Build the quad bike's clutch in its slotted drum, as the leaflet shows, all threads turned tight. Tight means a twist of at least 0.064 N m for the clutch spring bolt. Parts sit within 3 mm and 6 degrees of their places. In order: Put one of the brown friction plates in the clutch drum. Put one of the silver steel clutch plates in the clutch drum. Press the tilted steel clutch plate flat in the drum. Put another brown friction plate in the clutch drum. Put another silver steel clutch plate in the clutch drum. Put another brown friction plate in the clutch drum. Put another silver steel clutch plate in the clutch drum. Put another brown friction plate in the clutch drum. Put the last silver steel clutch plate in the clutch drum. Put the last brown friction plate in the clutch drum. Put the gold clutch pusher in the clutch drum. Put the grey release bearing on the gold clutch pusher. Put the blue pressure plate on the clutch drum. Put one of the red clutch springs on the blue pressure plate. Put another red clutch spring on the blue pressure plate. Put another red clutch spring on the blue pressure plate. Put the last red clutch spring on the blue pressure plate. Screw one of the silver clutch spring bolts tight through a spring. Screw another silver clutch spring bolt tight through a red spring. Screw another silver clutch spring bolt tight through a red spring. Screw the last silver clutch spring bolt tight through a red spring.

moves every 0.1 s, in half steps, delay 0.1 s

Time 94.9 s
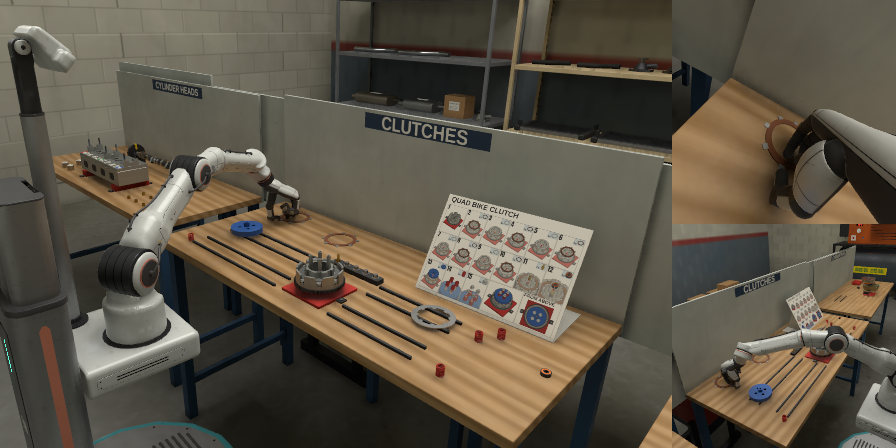C521 R454685748500600500584500554009t524544655i525588656m509562605r486557594l469555584e398604628

Rt500504499i501495500
Ri501495500
Rt500504500i501495500
Rt500502499i500497499r500500499
Rt501509496i501491495m500500496r500500496l501501497
Rt502515492i503485491m500499495l501501496
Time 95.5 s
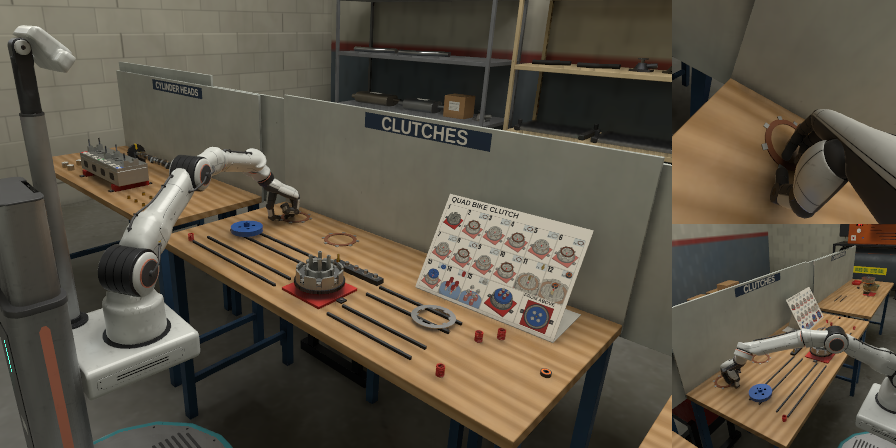C521 R454685748500600500584500554005t524547655i526584657m509562605r486557594l469555584e398604628

Rt502517492i503483491r500500496
Rt502519491i503482490m500500495r500500496l501501496
Rm500500495r500500496
Rr500501496l501501497
Rm500500496r500501496l500501497
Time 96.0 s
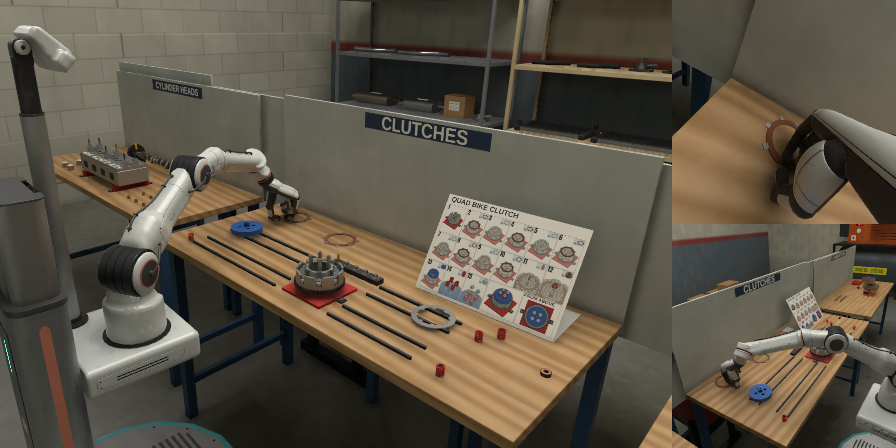C521 R454685748500600500584500554005t524547655i525584657m509561598r486557587l470557578e398604628

Rm500500496r500501496l500501497
R500498497
R500488497m500501496r499501496l500501497
R500476497
R500466497
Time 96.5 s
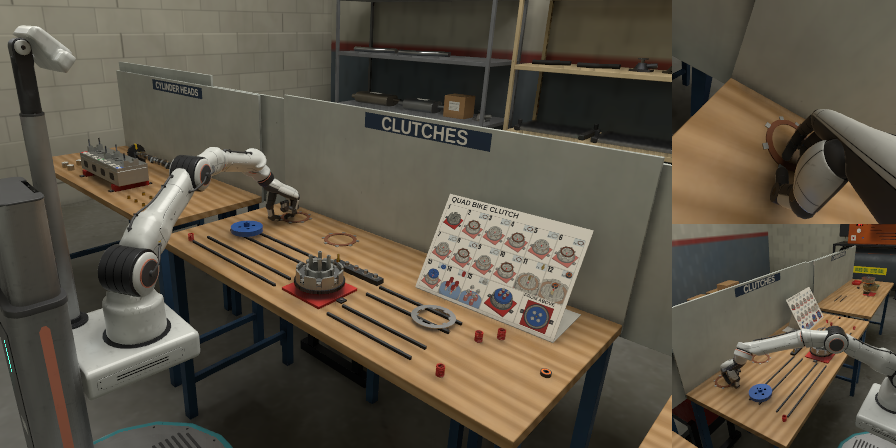C521 R454685748499600500584501554004t524547655i525584657m509561593r486558583l470558575e398604628

R499464493m500502498r500502499l500501499
R497464469500504500500
R495466441500510500500
R495476412500516500500
R494490397499518499500
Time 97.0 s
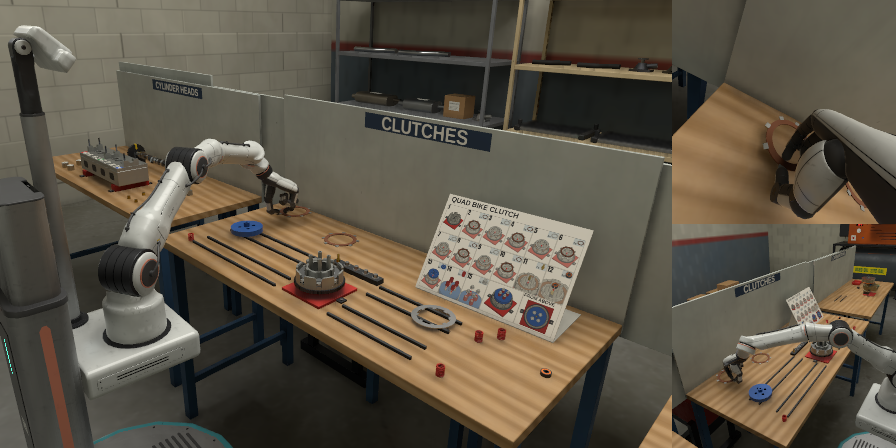C521 R453676741500600500586500551006t524547655i525584657m509564589r486560580l469560572e397595622

R492496384499520499500
R491496374497522500500
R490496367497522500500
R491496366497522500500
R491496366496524501500
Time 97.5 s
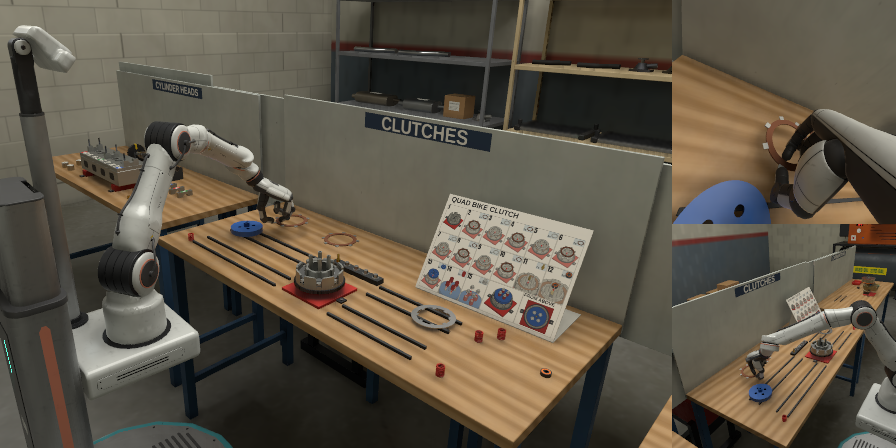C521 R451675710500600501594499533006t524547655i525584657m509564589r486560580l469560572e391574601

R491496366496524501500
R491498374496522501500
R494498385496520501500
R495512418497516500500
R497532455
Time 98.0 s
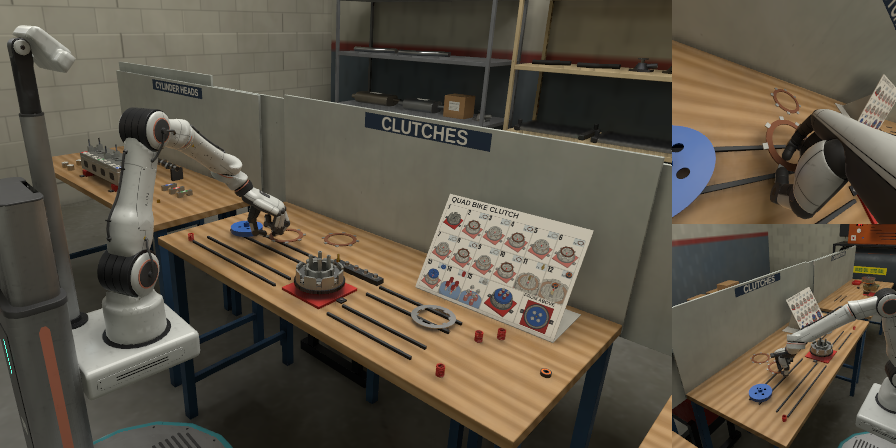C521 R449675676500600502599500513006t524547655i525584657m509564589r486560580l469560572e385563579

R499542479496504501500
R501536493
R500522497
Rt502518491i504483491r500501499
Rt501509496i502492496
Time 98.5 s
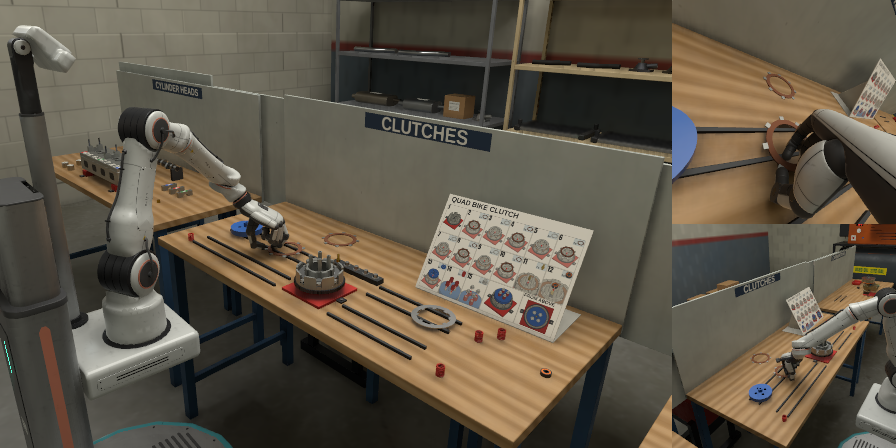C521 R448683670500600500600500509006t524547655i525584657m509564589r486560580l469560572e385563580

Rt500500499i500500501r500499500
Rt500499500i499501500r500499500
Rt500498500i499502500
Rt500497500i499503500
Rt500496500i499505500
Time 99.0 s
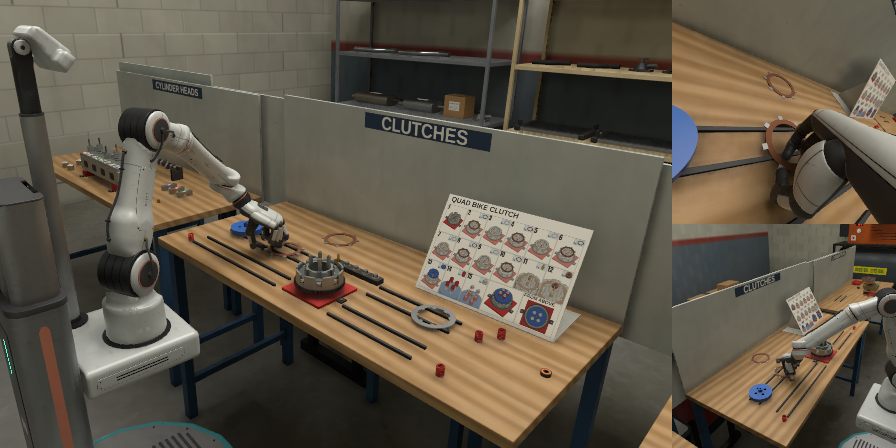C521 R448683670500600500600500509007t524546655i526584656m509564589r486560580l469560572e385563580

Rt500493500i498511500m500498507r500500505l500499502
Rt500495500i498512500m500499508r500499505l501497508
Rt500497500i499510500m500501510r500498510l501498505
Rm500500509l501498508
Rm500499507r500499507l501499506
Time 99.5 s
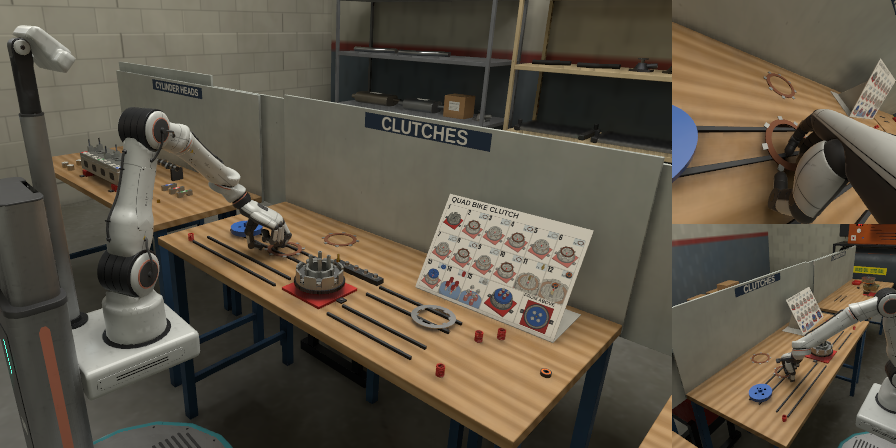C521 R448683670500600500600500509020t524539655i524598656m509563598r486558588l469557578e385563580

Ri500500501m500498505r500500503
Ri500499501r500500503
Ri500498501m500500502l500500501
Ri500497500
Ri500497500
Ri500497500
R501482499500498500500i500497500
R506454500500494500500t500498500i500499500
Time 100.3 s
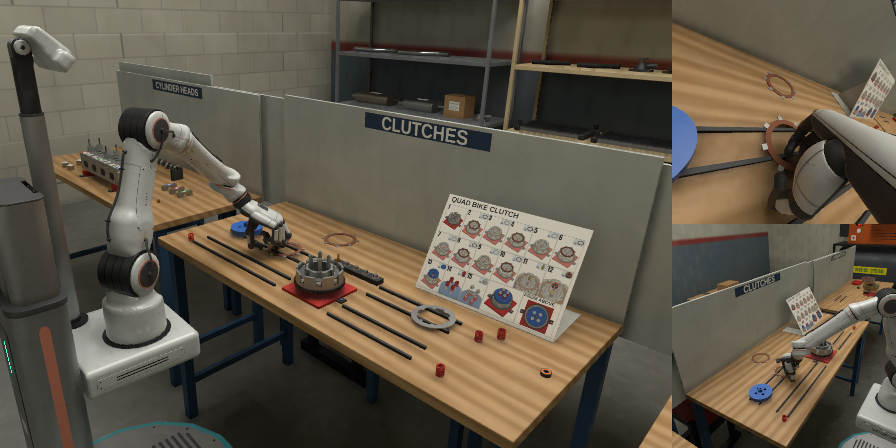C521 R448683670500600500600500509019t524539655i524596657m509562605r486558594l470556584e385563580

R528444503501478499500t499492501i499507501
R558458507500456500500t495488510i497513510
R566474508500450500500t496487517i498517520
R555482507501458499500t499485518i499512517
R534488503503474497500t502484511i500514509
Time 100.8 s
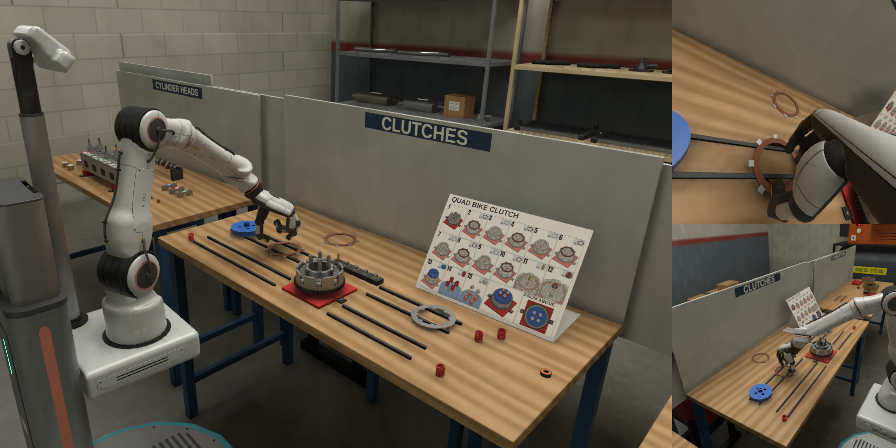C521 R458673671500600499594500535036t521527665i521608668m509562606r486558594l470556584e386561574

R514494500504490499500t501481505i500517502
R501496499503498500500t501482502i500520501
Rt502483501i500519501
Rt500485500i500513500
Ri500507500
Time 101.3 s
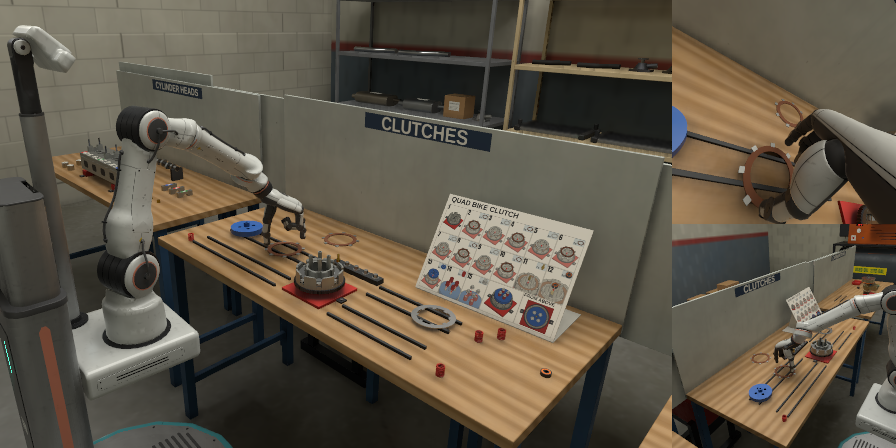C521 R463671672501600500589499546078t523500677i521636678m509562606r486558594l470556584e387561573

hold
hold
R499500499
hold
hold
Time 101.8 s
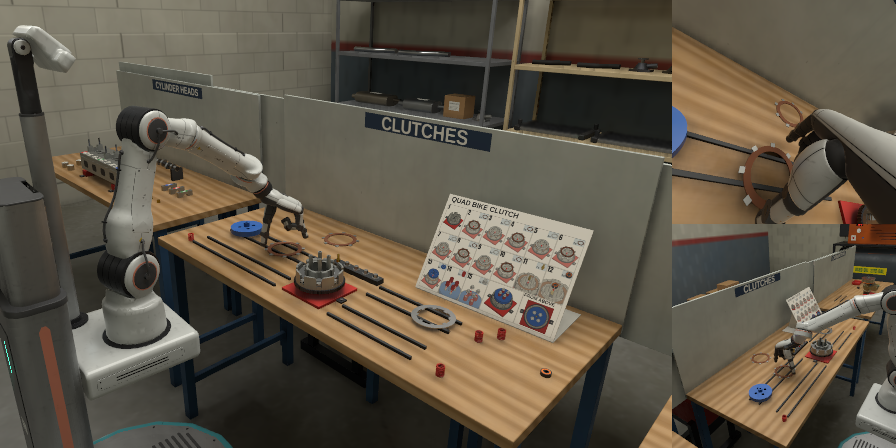C521 R463672672501600501589499546091t522490677i521643678m509562606r486558594l470556584e387561573

hold
Rt499496499i500503499
Rt500494498i501505498
Rt500495499i500505499
hold
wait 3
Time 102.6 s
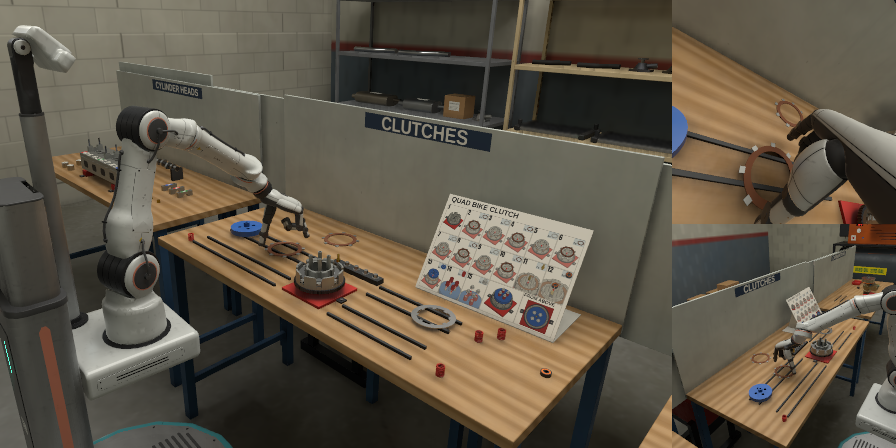C521 R463672672501600501589499546099t521484675i521648676m509562606r486558594l470556584e387561573

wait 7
R500518497t500505501i500495502
R500538497
R499542496
R500532497
R499516499
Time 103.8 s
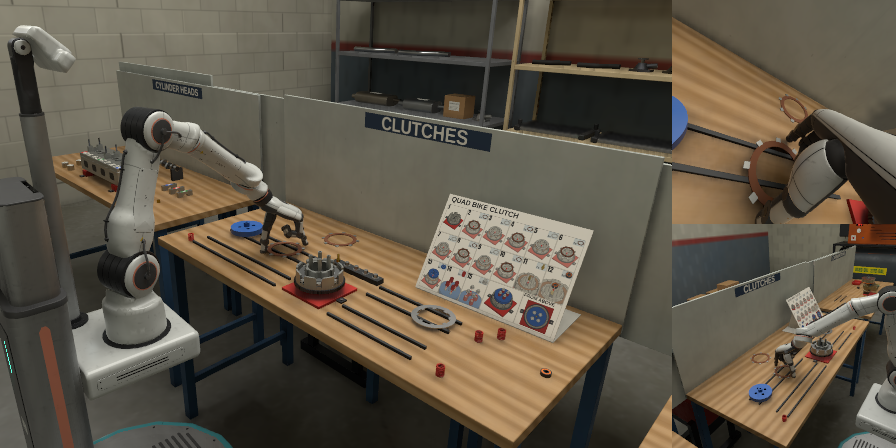C521 R463679672500600500589499546092t522489676i521643678m509562606r486558594l470556584e389562575

R499504499t500504500i500498500
Rt500507500i500496500
R500500497i500495500
Rt500506500i500495500
Rt500508500i500494500
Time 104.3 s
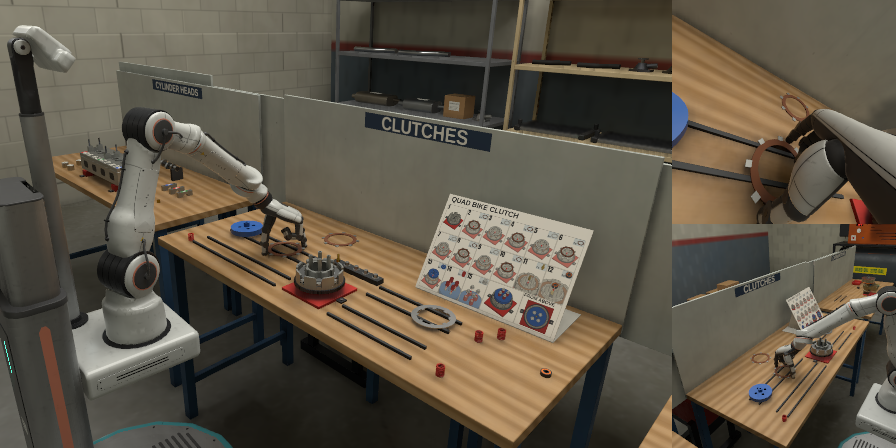C521 R462680672501600501589499546085t522495676i521639678m509562606r486558594l470556584e389562576

Rt500508500i500494500
Rt500508500i500494500
Rt500504501i500498501
Rt500507501i500494501m500500498r500500499l501500499
Rt500511502i500490502m500499495r500500496l501500496
hold
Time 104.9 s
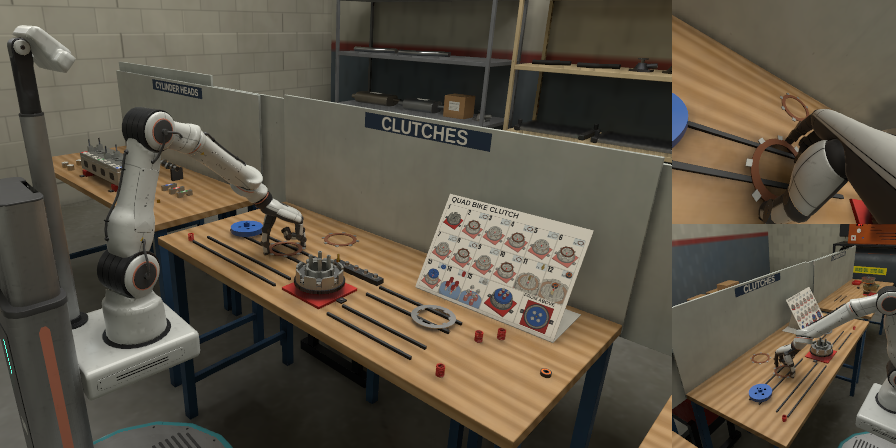C521 R462680672501600501589499546077t521500676i521635678m509562605r486558593l470556584e389562576

Rt500510501m500500495r499500496l501501496
Rm500500495r499500496l501501496
hold
Rm500500496r500501496l500501497
R501500496m500500496r500501496l500501497
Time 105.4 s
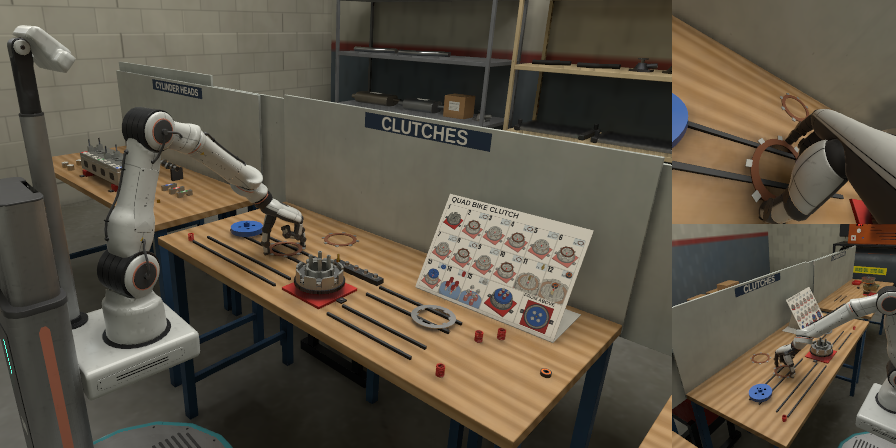C521 R462680672501600501589499546076t521501677i521634678m509561597r486557587l470557578e389562576

R504484487500498500500
R510466476500494500500m500500496r500501496l500501497
R520450452501486499500
R529446432500482500500m500501497r500501497l500501498
R532446427500480500500m500502498r499502498
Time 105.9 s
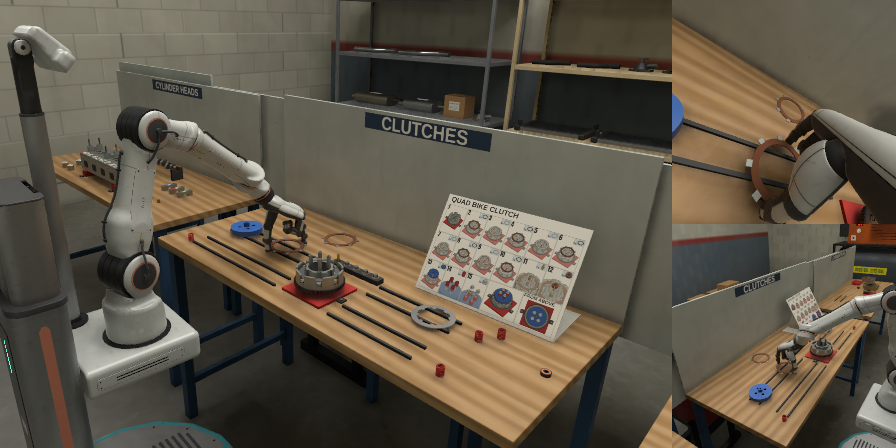C521 R465674667501600501586499551076t521501677i521634678m509561591r486559581l469559574e387561570

R530450434500480500500
R527456437499482501500
R529456435499482501500
R530454434500480500500
R529454432500480500500
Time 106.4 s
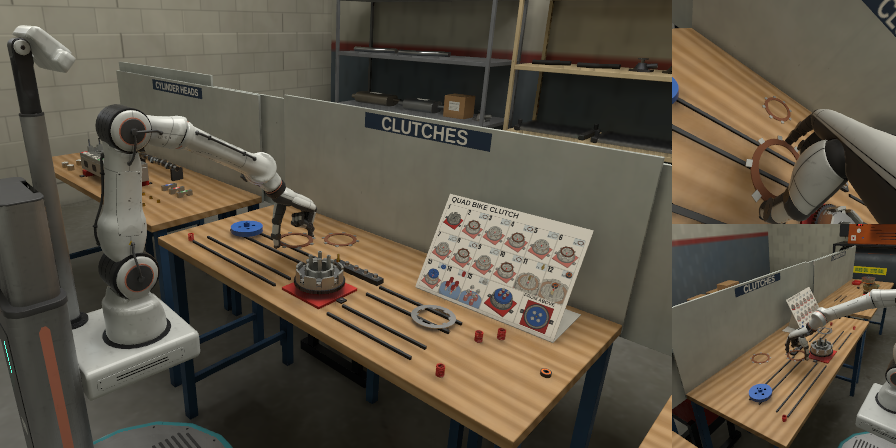C521 R473661648501600501576499565077t521501677i521634678m509563589r485560580l469559573e380558558

R532456429499480501500
R534458424499478501500
R539464414499476501500
R542474408499474501500
R544486403499472501500
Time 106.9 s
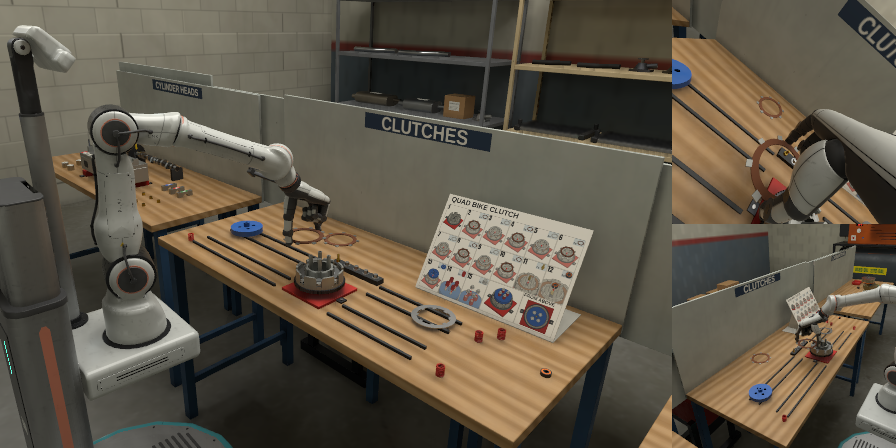C521 R483650628501600501561498579077t521501677i521634678m509563589r485560580l469559573e376558554

R546500401499470501500
R540510413499474501500
R530514431499480501500
R517512458499488501500
R506508483
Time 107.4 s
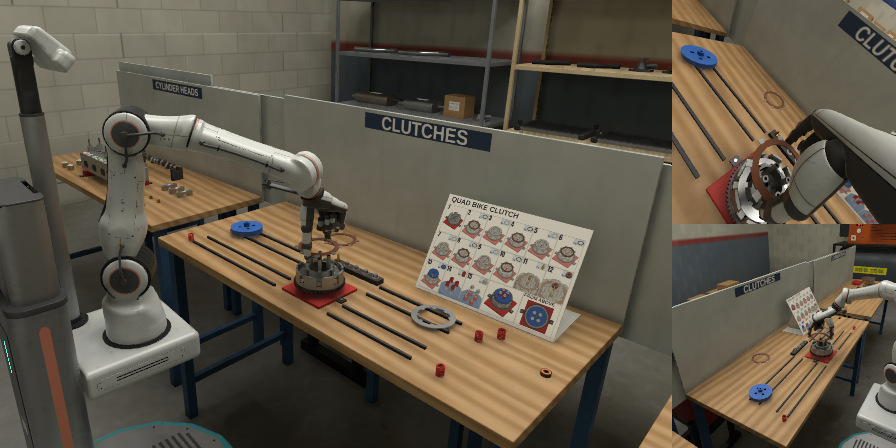C521 R494649604501600502540497592077t521501677i521634678m509563589r485560580l469559573e386559555

hold
R497500500
hold
hold
hold
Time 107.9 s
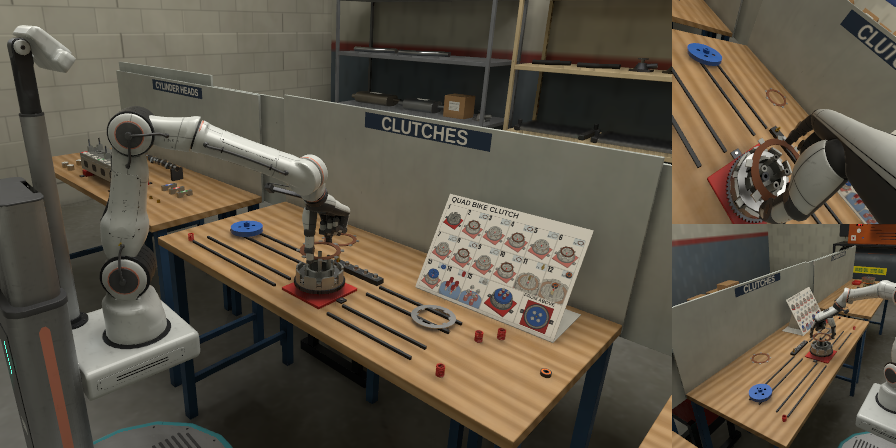C521 R495650602501600502538498592077t521501677i521634678m509563589r485560580l469559573e388559555

hold
R497500500
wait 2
R500498500
R500502500
R497520497
R497538494500502500500
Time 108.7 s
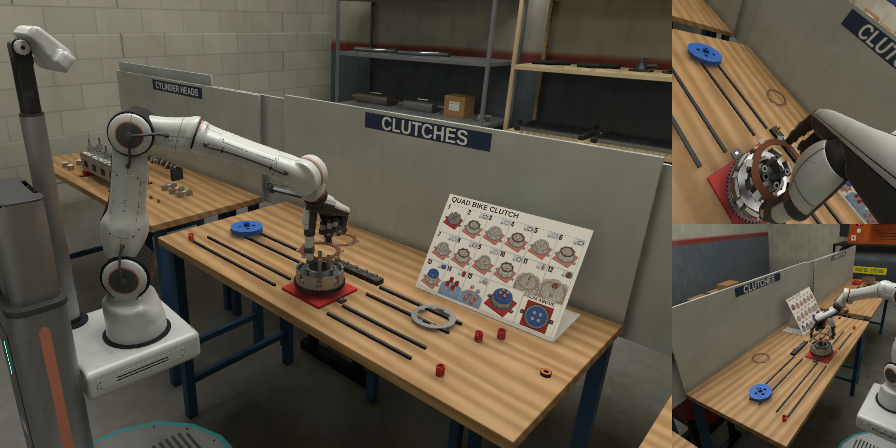C521 R495651602501600501538499592077t521501677i521634678m509563589r485560580l469559573e388559555

R499540496
R499534499
R497524500
R497518500
R500508500
